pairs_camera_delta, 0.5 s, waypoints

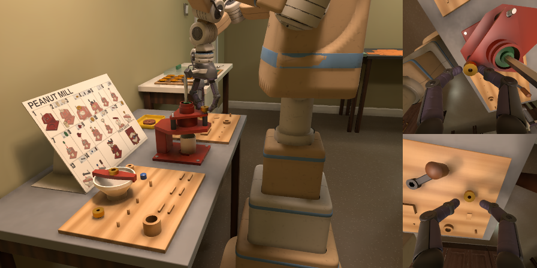R -1 -129 1438, 2 93 37, 15 -37 92, 38, tips 0 -28 146, 0 27 147. L 13 -92 1023, 2 93 37, -78 -21 59, 29, tips 0 23 146, 0 -22 146. Base. Camera 478, -2 -93 -37

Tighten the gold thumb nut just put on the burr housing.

R: position x=+0 y=+0 z=+0 grip=+1 thumb thumb_x=+0 thumb_y=+0 thumb_z=+0 index index_x=+0 index_y=+0 index_z=+0 | L: position x=-1 y=+0 z=+0 rotation rx=-1.4 ry=-59.4 rz=-23.6 grip=+3 thumb thumb_x=+0 thumb_y=+2 thumb_z=+0 index index_x=+0 index_y=-1 index_z=+0 | base forward=+0 left=+0 turn_left=+0.0
